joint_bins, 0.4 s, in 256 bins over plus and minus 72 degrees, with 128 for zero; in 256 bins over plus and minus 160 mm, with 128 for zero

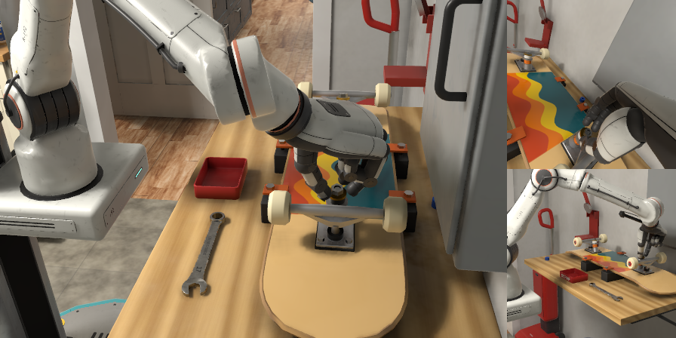R joints 37 26 86 29 81 -108, 642 -198 141, 4 26 -97, 84 51 17, 20, tips 23 45 176, 34 86 178, 8 86 178, -14 61 80, -31 59 72. Torso joints 492. Base. Camera 647 -903 573, -16 85 -50, 99 16 -4

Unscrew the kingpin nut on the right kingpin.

120 109 150 129 80 196 38 127 128 128 128 129 128 129 129 128 128 126 134 128 126 135 128 128 128 128
